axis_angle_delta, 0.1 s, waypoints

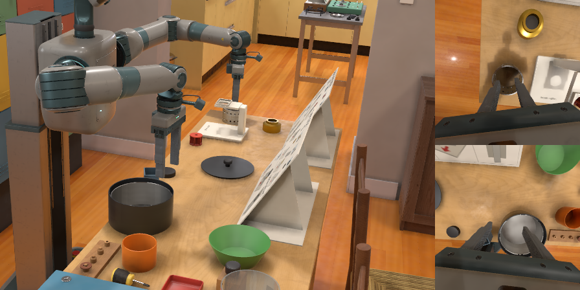R 419 -319 153, 0 0 -100, -17 -99 0, 86. L 485 547 85, 0 0 -100, 18 -98 0, 41. Base. Camera 783 -1815 846, -14 92 -37, 98 17 6

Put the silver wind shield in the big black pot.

right position: 0.0 0.0 0.1; rotation: 0.95 -0.31 0.01 0.2
left position: 0.0 -0.1 -3.2; rotation: -0.34 -0.07 -0.94 0.4
base: 0.0 0.0 0.0
